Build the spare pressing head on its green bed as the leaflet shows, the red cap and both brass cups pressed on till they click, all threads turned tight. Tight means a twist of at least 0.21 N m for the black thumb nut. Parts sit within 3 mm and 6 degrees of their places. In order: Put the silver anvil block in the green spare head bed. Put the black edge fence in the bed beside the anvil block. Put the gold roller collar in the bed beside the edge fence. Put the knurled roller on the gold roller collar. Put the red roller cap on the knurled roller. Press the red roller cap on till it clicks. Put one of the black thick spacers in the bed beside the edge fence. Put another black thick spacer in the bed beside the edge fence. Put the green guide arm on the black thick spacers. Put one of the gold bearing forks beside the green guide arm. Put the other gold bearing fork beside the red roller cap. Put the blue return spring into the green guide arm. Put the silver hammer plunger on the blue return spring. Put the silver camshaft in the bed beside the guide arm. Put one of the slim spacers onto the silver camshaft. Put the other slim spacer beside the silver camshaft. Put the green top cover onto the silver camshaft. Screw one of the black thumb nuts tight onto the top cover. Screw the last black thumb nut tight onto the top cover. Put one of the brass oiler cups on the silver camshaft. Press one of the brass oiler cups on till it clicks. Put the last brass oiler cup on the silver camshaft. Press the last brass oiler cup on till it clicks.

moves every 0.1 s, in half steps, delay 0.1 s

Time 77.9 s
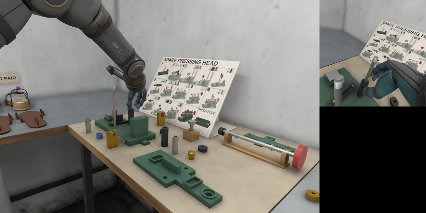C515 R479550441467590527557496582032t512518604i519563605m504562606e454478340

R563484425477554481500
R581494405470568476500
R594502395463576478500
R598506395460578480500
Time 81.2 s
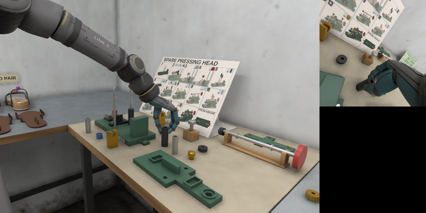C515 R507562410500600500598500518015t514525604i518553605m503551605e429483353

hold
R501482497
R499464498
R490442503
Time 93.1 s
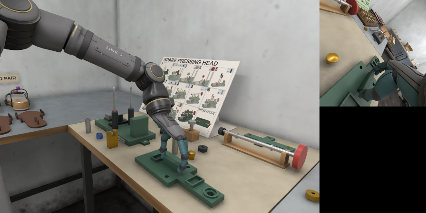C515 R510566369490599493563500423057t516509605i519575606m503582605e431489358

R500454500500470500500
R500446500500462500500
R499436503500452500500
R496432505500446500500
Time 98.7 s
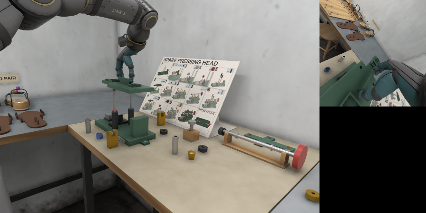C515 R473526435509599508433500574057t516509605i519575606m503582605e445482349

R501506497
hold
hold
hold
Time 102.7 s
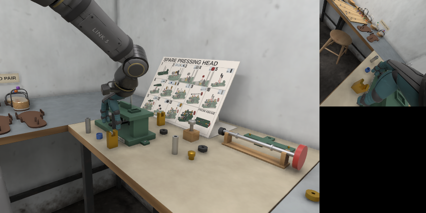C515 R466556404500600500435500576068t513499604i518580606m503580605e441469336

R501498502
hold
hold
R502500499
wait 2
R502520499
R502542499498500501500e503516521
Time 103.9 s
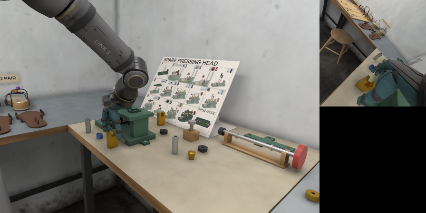C515 R466564405500600499435500576068t513499604i518580606m503580605e442472340

hold
hold
hold
Rt501507500i500495500m500493500
Rt502520500i500481499m500480500
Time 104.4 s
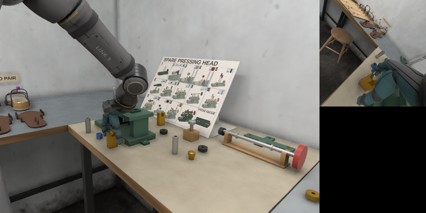C515 R466567405500600500435500576068t513499604i518580606m503580605e443473341

Rt503529500i500474500m500478501
Ri500478500m500479500
Rt501514500
Ri500495499
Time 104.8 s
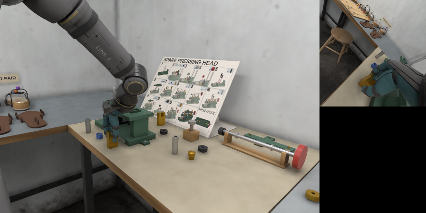C515 R466567405500600500435500576021t516524605i518556606m503558606e443473341

Rt500504500i500497499
Rt499506499i500496498m500497499
Rt499508497i500495498m501495498
Rt499510496i500493498m501494498
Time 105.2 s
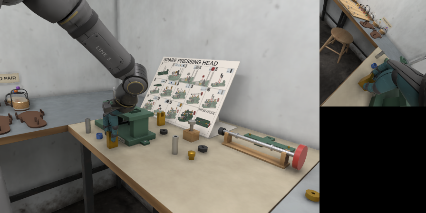C515 R466567405500600500435500576013t516527605i518553606m503552606e443473341

Rt498511496i500492498
Rt498512495i500492498m500494498
hold
R500496500
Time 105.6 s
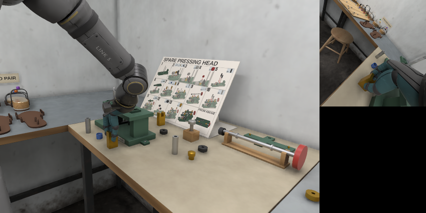C515 R466567405500600500435500576011t515527605i518551605m504551606e443473341

R500482500
R502464499
R503438501
R504416502
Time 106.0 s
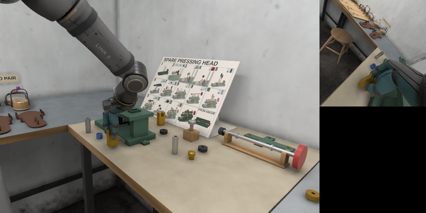C515 R466564405500600500435500576011t515527604i518551605m504551606e442472340

R508392509
R517382518
R532388539
R549410559
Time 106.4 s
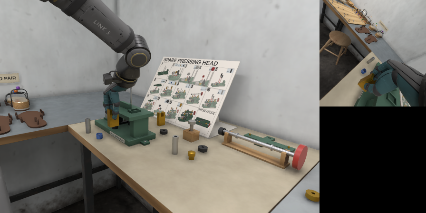C515 R468544407500600500435500576011t515527604i518551605m504551606e440468335

R563448579
R566484584
R552516564
R530530538e524552537
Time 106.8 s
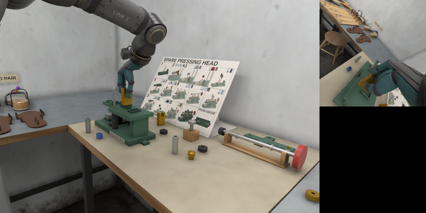C515 R477536419500600499435501576011t515527604i518551605m504551606e446476343

R513524513
R505512504
hold
hold
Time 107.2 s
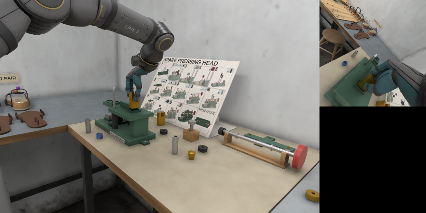C515 R481540424500600499435500576011t515527604i518551605m504551606e449483348

hold
R499496498502500499500
R498498497504502500500
R498498497507502500500
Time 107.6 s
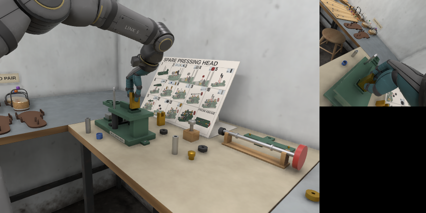C515 R481540424500600500435500576011t515527604i518551605m504551606e449483348

R498502497507502500500
R501504497
R501506497503500501500
R502506499
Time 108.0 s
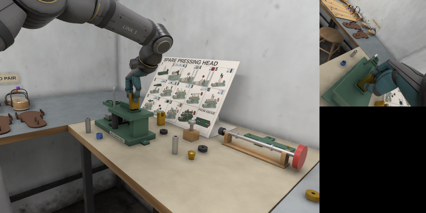C515 R481541424500600504436497577011t515527604i518551605m504551606e449481346

R502506499
R502506499
R502506499
R501506497
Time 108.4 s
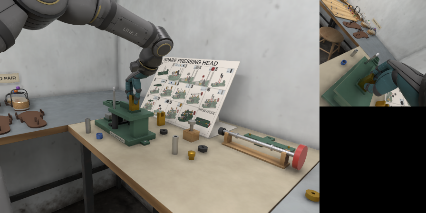C515 R481542424500600504436497576011t515527604i518551605m504551606e449482347

R501504497
hold
hold
hold
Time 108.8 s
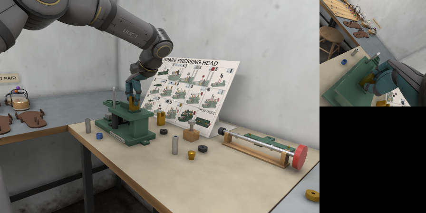C515 R481543424500600504436497576011t515527604i518551605m504551606e449482347

hold
hold
R499500498
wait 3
R501498497t499501500i499500500m500500499
Rt500501500i500501500m500499500
Rt500499500m500501500
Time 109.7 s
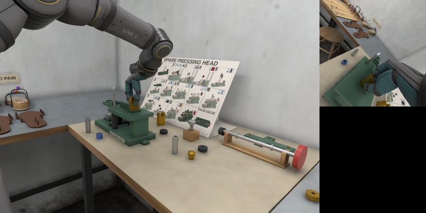C515 R481543424500600504436497577013t514526604i518552605m504552606e449482347

R502490499t500499500i501501500m500501500
R502456499t500498500i500502500m500502500
R502418499t500498500i500503500m500503500
R501396497t500493500i500508500m500508500
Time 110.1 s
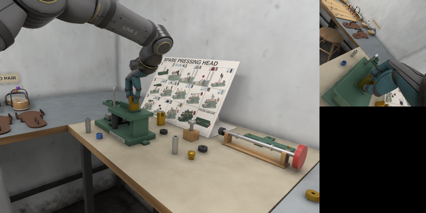C515 R481539424500600504436497576017t514524605i518554606m504554606e449481346

R501398497t499494500
R502432499i499505500
R502466499
Rt499499500
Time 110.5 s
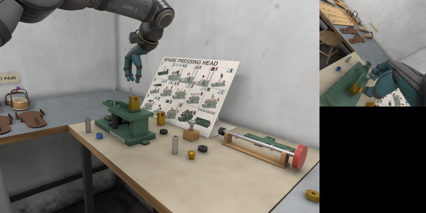C515 R481524423500600504436497577030t513519605i518561606m504561606e449479344

hold
hold
B501500500
B508498500
B520493500
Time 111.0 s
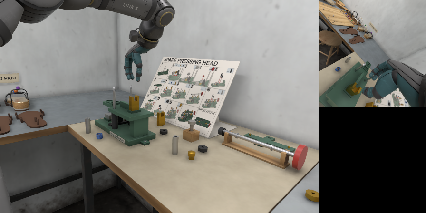C515 R481523424500600504436497577030t513518605i518561606m504561606e449479344

B534488500
B546484500
B554482499
B558481499
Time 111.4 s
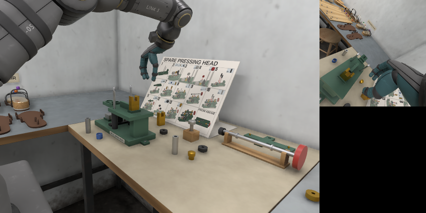C515 R496523429500600504436497577030t513518605i518561606m504561606e462479349

B557481500
B552482500
B544485500
B532489499
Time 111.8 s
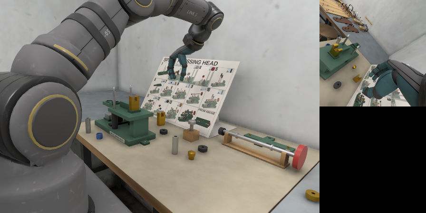C515 R519523439500600504436497577030t513518605i518561606m504561606e484479358

R496498498 B518494500
hold
hold
hold
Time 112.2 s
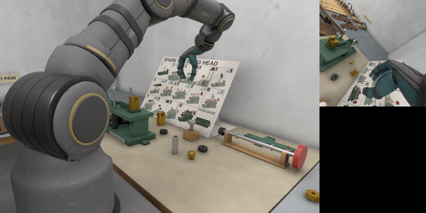C515 R525523441500600504436497577030t513518605i518561606m504561606e493479362

hold
hold
hold
hold
R484516512
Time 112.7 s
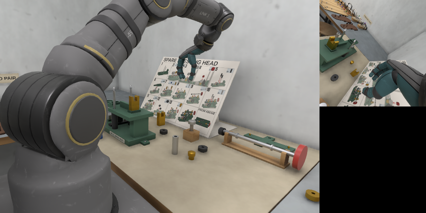C515 R525523441500600504436497577030t513518605i518561606m504561606e493479362

R464536529498502501500
R443568548497502499500
R433592556496502500500
R429608561497502499500
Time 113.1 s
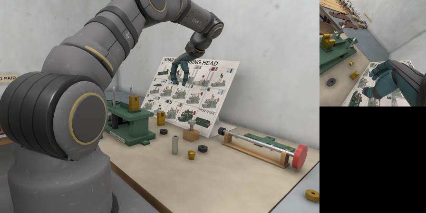C515 R518531447500600503436498577030t513518605i518561606m504561606e491480364

R432612557497504499500
R443600548497504499500
R458584534
R476552519
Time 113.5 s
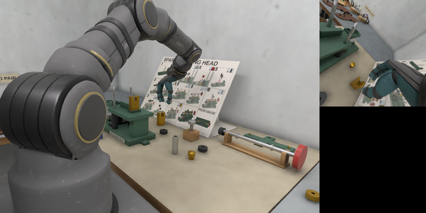C515 R506551457500600500438500578030t513518605i517561606m504561606e487486371

hold
hold
hold
hold
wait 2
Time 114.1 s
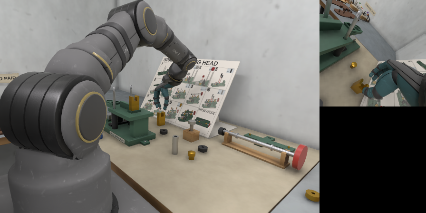C515 R504556458500600500438500579030t513518605i517561606m504561606e487489373

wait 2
R502518499
R502540499500498500500
R501554497
R501552497e500520512
R501536497
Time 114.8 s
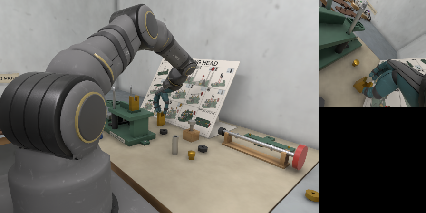C515 R504561458500600500438500578030t513518605i517561606m504561606e488491374

R502522499
hold
R502502499
hold
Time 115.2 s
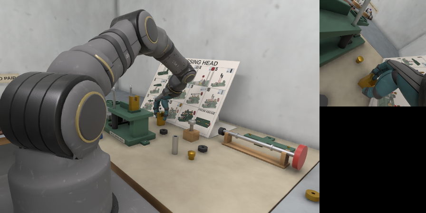C515 R504567458500600500437500578030t513518605i517561606m504561606e487494375

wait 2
Rt501507500i500495500m500494500
Rt501511500i500490500m500490500
hold
Rm500495499
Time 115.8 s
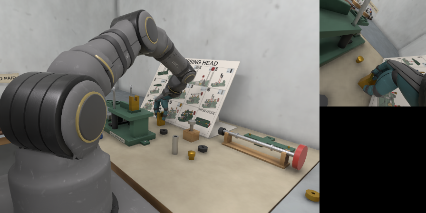C515 R504567458500600500437500578017t514525605i518555606m504555606e487494375

Rt500504500m500497499
Rt500506499i500496499m500496498
Rt500509498i500495498m500495498
Rt500511497i500493497m500494497
